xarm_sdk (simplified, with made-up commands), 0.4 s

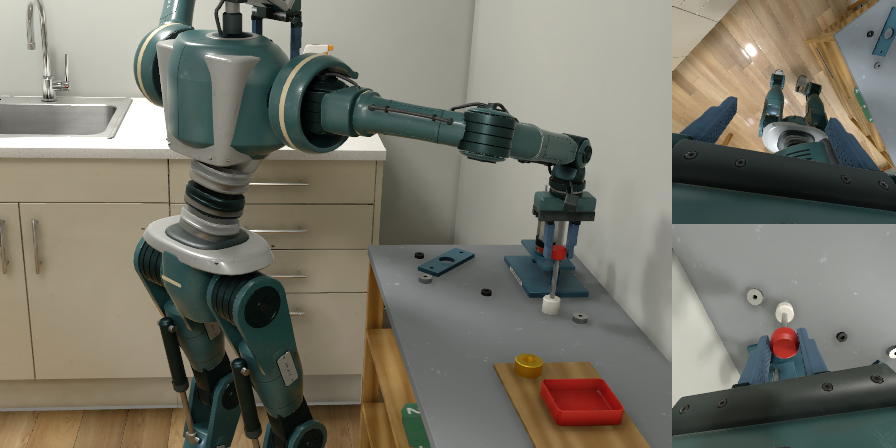R 423 -532 954, 0 -1 -100, -76 65 -1, 33. L 259 127 1270, 0 0 -100, 0 -100 0, 110. Base. Camera -1093 -1340 1626, 68 64 -36, 69 -72 4
right.set_servo_cartesian([423.0, -532.2, 953.6, -179.7, -0.5, -130.7])
right.set_gripper_position(258)
left.set_servo_cartesian([259.0, 126.8, 1270.2, 179.9, -0.1, 0.1])
left.set_gripper_position(850)
base.move(0.0, 0.0, 0.0)

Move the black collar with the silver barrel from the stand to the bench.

right.set_servo_cartesian([423.1, -532.6, 951.9, -179.7, -0.4, -130.7])
right.set_gripper_position(560)
left.set_servo_cartesian([259.5, 126.4, 1270.4, 179.9, -0.1, 0.1])
